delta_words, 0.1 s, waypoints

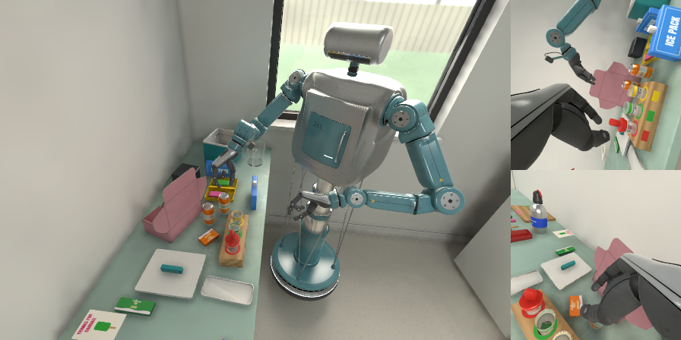R -95 574 725, 13 92 -37, -96 3 -27, 16, tips 15 25 124, 15 69 125, 6 43 74. L 170 628 624, -63 71 -30, 75 48 -45, 6, tips 15 -32 124, 16 -62 125, 6 -44 74. Base. Camera 837, 2 57 82, 100 -4 0

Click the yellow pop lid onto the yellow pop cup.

R left 12 up 3 away 55 tipaway 1 cw 8 tipright 1 close 1t500500500i500500500m500500500 L down 1 away 1 tipright 1 open 1t500500500i500500500m500501500 B500500500
